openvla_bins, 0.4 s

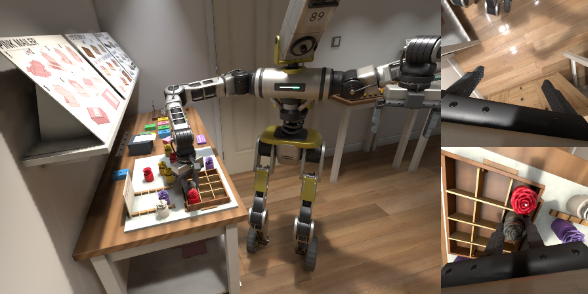R -111 152 885, 7 88 47, -72 37 -59, 36. L 499 -46 650, 7 88 46, 92 12 -37, 110. Base. Camera 597, -7 -88 -46

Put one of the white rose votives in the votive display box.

128 129 129 128 128 128 109 128 128 128 128 128 128 255 128 128 128
